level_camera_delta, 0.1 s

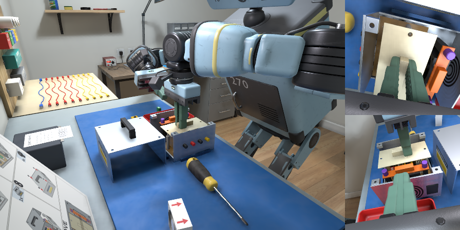R -32 231 686, 45 37 -81, -87 0 -49, 0. L 21 273 563, 0 100 0, -49 0 87, 11. Base. Camera 365, 0 40 92, 100 1 0

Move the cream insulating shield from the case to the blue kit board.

L500491500500500500490 B500500500
